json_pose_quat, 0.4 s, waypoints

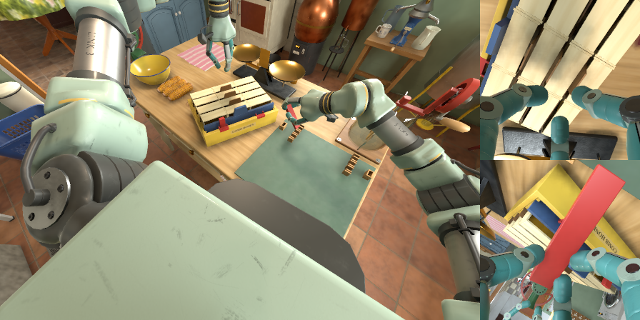R 570 131 990, 29 68 -67, -95 27 -13, 24, tips 0 -25 146, 14 11 144, -14 11 144. L 578 423 1062, 0 -1 -100, -46 89 -1, 27, tips 0 21 147, 19 -11 147, -19 -11 146. Base. Head 32 59. Camera 84 38 1403, 43 27 -86, 53 -85 0
{"right": {"position": [0.570, 0.131, 0.990], "rotation": [0.356, -0.571, 0.714, 0.194], "gripper": 0.024, "thumb": [0.000, -0.025, 0.146], "index": [0.014, 0.011, 0.144], "middle": [-0.014, 0.011, 0.144]}, "left": {"position": [0.578, 0.423, 1.062], "rotation": [0.000, -0.238, 0.971, -0.003], "gripper": 0.027, "thumb": [0.000, 0.021, 0.147], "index": [0.019, -0.011, 0.147], "middle": [-0.019, -0.011, 0.146]}, "base": [0.000, 0.000, 0.000], "head": [0.564, 1.033]}

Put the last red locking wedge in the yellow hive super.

{"right": {"position": [0.583, 0.221, 1.000], "rotation": [0.551, -0.415, 0.657, 0.305], "gripper": 0.009, "thumb": [0.000, -0.016, 0.143], "index": [0.011, 0.006, 0.142], "middle": [-0.010, 0.006, 0.142]}, "left": {"index": [0.019, -0.010, 0.147]}, "head": [0.562, 1.033]}
